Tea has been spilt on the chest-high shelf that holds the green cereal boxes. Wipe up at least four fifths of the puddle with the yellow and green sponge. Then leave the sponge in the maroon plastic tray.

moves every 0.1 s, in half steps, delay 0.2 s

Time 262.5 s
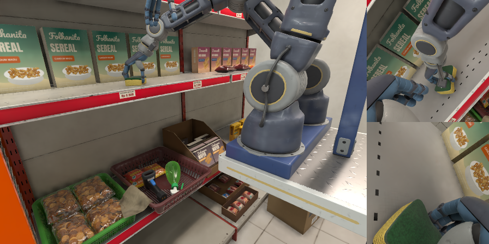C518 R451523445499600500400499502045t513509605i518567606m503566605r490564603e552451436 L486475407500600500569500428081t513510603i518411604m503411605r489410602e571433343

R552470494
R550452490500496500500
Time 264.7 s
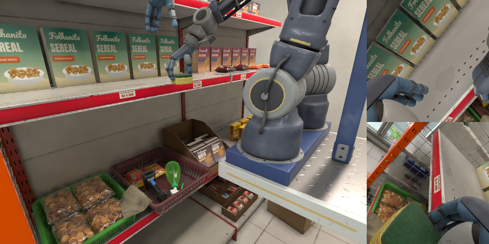C518 R497521427500600500404500472046t513508605i518566606m503566605r489567603e592437423 L486481407500600500569500428081t513510603i518411604m503411605r489410602e571438343

R501546498e499542504 L504544498e501542498
R501540498e500542500 L501538498e500542500
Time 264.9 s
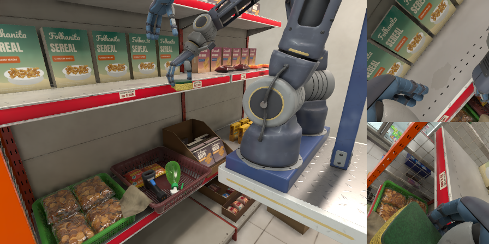C518 R497526427500600500404500472046t513508605i518566606m503566605r489567603e592441423 L486487407500600500569500428081t513510603i518411604m503411605r489410602e571442343

R503540500e501542498 L501538498e500542500
R503540500e500542500 L503540497e500542500
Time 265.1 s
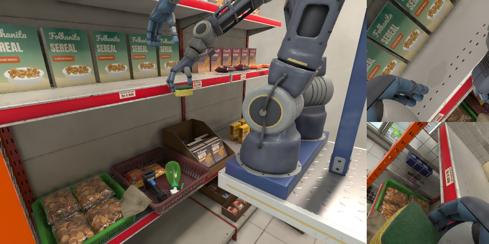C518 R497531427500600500404500472046t513508605i518566606m503566605r489567603e591446424 L486492407500600500569500428081t513510603i518411604m503411605r489410602e571447343

R503538497e501540498 L504538498e500542500
R503538497e500542500 L503540500e500542500
